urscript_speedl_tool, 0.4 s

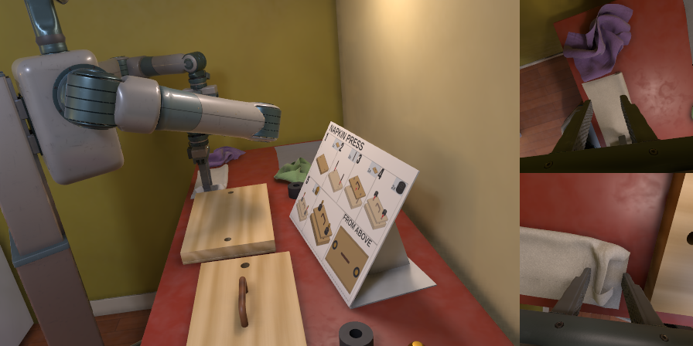R -260 547 1319, 0 100 0, 5 0 -100, 54. L -263 391 1540, 0 100 0, 99 0 -12, 49. Base. Camera 565, -5 36 93, 99 14 0

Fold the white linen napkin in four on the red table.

speedl(in_tool([0.012, 0.001, -0.077, -0.01, 0.00, -0.43]), a=5) # right
rq_move(147) # right
speedl(in_tool([0.007, 0.045, 0.078, -0.02, 0.01, -0.11]), a=5) # left
rq_move(158) # left
set_base([0.000, 0.000, 0.000])
